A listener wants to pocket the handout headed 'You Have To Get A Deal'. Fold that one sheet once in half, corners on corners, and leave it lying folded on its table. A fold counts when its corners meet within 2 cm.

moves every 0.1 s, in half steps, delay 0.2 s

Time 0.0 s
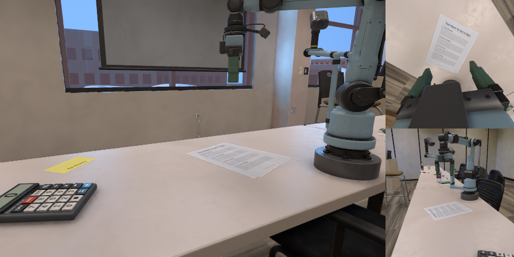C512 R534502435500600500522500598094

hold
R499506498500496500500
R496514495500490500500
R493528490500482500500
R489542485500474500500
R487554480500468500500
R486560478500462500500
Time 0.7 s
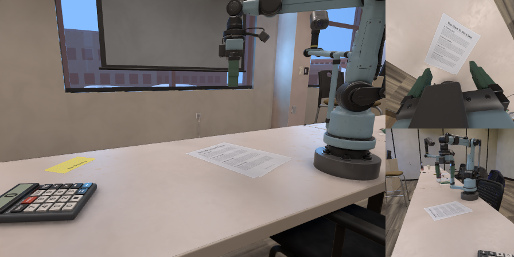C512 R533507434500600500511500599094

R485562476500460500500
R483562477500462500500
R483562477500462500500
R484562479500460500500
R486562478500460500500
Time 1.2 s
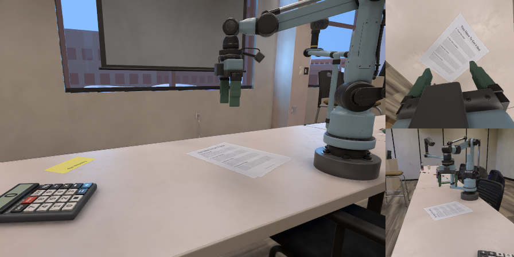C512 R529523428500600500479500598094

R486562478500460500500
R483562477500462500500
R483562477498462501500
R484566479498462501500
R485570480500464500500
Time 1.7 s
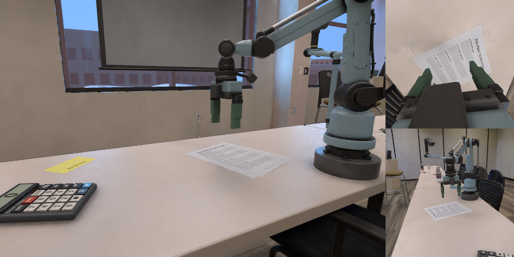C512 R526538422500600500448500585094

R485578480500474500500
R486582482
R488574488
R490556491500500500500
R494532496
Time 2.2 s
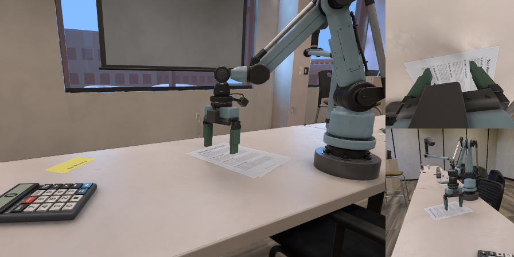C512 R522557418500600500433500575094

R497514499
R500504500
hold
hold
hold
R500504500
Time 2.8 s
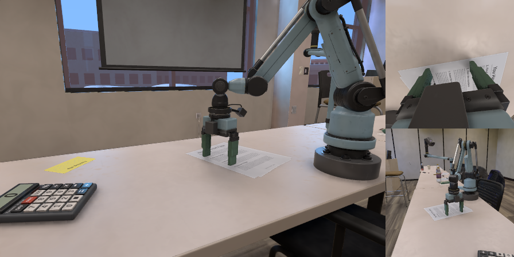C512 R522561417500600500433500575094

R502510499
R502510499
R500508500
R499506498
R500506500
R500504500
